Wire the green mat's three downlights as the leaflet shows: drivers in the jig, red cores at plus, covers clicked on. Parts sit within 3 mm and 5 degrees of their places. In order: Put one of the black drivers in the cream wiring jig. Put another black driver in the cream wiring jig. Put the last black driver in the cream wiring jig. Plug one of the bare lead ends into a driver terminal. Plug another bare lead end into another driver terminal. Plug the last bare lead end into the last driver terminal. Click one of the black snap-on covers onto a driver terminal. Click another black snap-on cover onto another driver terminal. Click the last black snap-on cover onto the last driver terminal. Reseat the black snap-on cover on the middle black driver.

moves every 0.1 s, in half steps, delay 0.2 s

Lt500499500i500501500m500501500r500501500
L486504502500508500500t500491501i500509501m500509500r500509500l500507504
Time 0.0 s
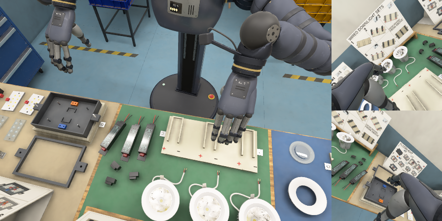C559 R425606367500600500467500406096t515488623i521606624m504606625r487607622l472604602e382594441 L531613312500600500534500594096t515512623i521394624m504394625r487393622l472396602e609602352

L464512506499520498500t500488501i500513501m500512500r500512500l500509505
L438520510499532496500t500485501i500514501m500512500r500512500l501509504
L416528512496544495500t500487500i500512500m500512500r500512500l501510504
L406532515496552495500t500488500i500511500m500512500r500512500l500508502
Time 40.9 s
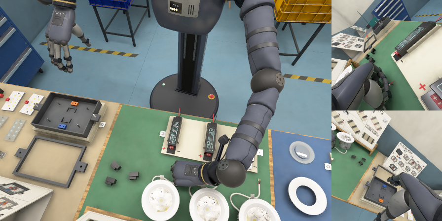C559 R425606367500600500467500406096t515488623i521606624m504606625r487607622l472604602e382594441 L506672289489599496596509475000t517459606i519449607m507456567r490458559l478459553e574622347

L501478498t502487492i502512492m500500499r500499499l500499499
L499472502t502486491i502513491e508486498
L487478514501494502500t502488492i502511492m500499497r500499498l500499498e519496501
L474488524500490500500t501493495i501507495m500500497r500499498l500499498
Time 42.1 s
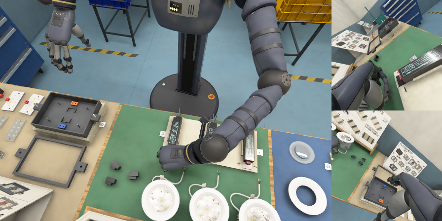C559 R425606367500600500467500406096t515488623i521606624m504606625r487607622l472604602e382594441 L494667301489599497599511490000t517460605i519448607m507456566r490458559l479460553e582626350

Ll501500501
hold
Lm500500501
Lt500501500i500499500m499500502r500500502l500500501
Lt500505500i499494500m499501504l500500503
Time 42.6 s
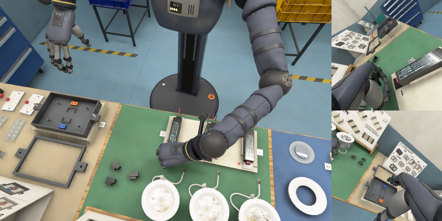C559 R425606367500600500467500406096t515488623i521606624m504606625r487607622l472604602e382594441 L494668302489599497599511490000t517461605i519448607m507456568r490459560l479460555e582626350

Lt500507501i499490501m500501504r500500502
Lm500501504r500500502l500500503
Lm500500502r500500502
L500496500m500499502r500500502
L502480499l500501501
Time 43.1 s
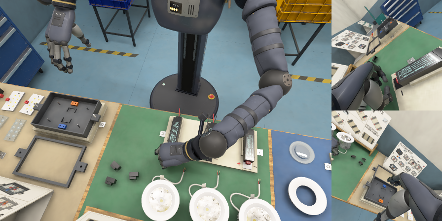C559 R425606367500600500467500406096t515488623i521606624m504606625r487607622l472604602e382594441 L494668302489599497599511490004t517467606i518439608m506457572r490459563l479460558e582626350

L506460498i499501499r500501501
L523450493r500501501
L536452489i500501500r500501501l501500500e527474494
L533476490
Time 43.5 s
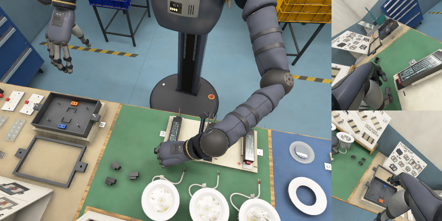C559 R425606367500600500467500406096t515488623i521606624m504606625r487607622l472604602e382594441 L495663302489599497599511490006t517468606i518438608m506456574r490459565l478461559e583624350

L521500494t500499500
L510506497502498499500
hold
L500500500500500500500
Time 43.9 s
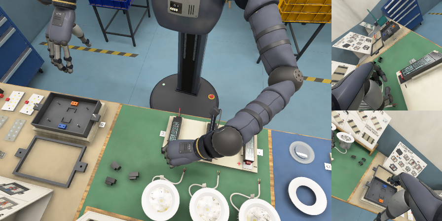C559 R425606367500600500467500406096t515488623i521606624m504606625r487607622l472604602e382594441 L501658300489599497599511490005t517468607i518439608m506456574r490460566l479461559e588621349

hold
L501498502
L507496508500504500500
L514498511500508500500
L520516484500516500500
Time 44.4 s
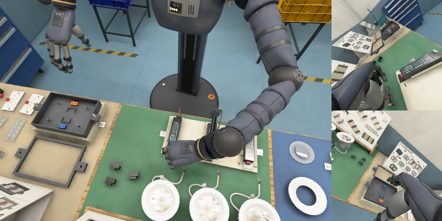C559 R425606367500600500467500406096t515488623i521606624m504606625r487607622l472604602e382594441 L502658301489599497599511490005t517467607i518439608m506456574r490460566l479461559e589621350

L522538454500520500500
L512538442500516500500
L503528447500510500500
L499522467500506500500
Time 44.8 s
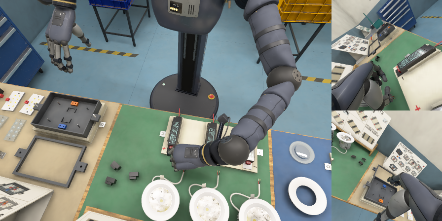C559 R425606367500600500467500406096t515488623i521606624m504606625r487607622l472604602e382594441 L506661297488599498597511480005t517467607i518439608m506456574r490460566l479461559e585621349

L500520487
L501512496
hold
hold
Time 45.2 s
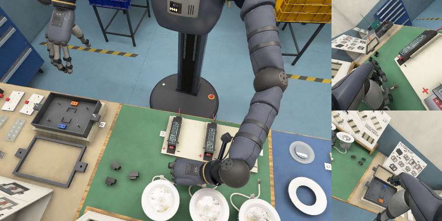C559 R425606367500600500467500406096t515488623i521606624m504606625r487607622l472604602e382594441 L506667289488599499596512475005t517467607i518439608m506456574r490460566l479461559e575620346

hold
L502510501
L502520501
L502520499499498498500
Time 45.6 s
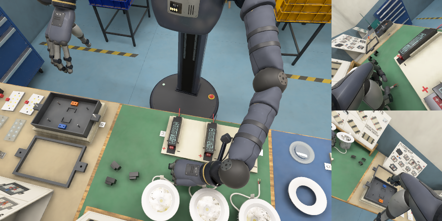C559 R425606367500600500467500406096t515488623i521606624m504606625r487607622l472604602e382594441 L506668289488599499596511475005t517467607i518439608m506456574r490460566l479461559e574620346

L500516500
L498514501
L500512500
L500512500
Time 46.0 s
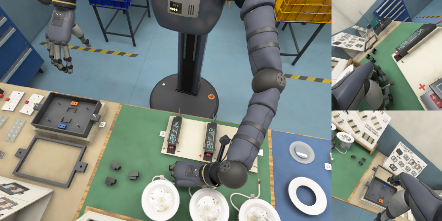C559 R425606367500600500467500406096t515488623i521606624m504606625r487607622l472604602e382594441 L506672289489599498597510476005t517467607i518439608m506456574r490460566l479461559e574622347

hold
L502510499502502501500
hold
hold
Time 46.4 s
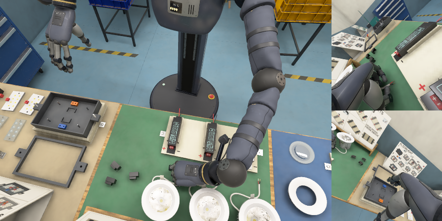C559 R425606367500600500467500406096t515488623i521606624m504606625r487607622l472604602e382594441 L506672289489599497597510476005t517467607i518439608m506456574r490460566l479461559e574622347

Lt500497500i500505500
Lt500496500
Li501506500
Lt500498500i501506500
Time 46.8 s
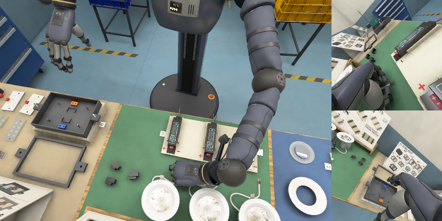C559 R425606367500600500467500406096t515488623i521606624m504606625r487607622l472604602e382594441 L506672289489599496597510476001t517465607i518442608m506456574r490460566l479461559e575622347

Lt500498500i501505499
Lt500498500
Lt500502499i500501499
Lt501496496i501507496m500500499r500500499l500500499
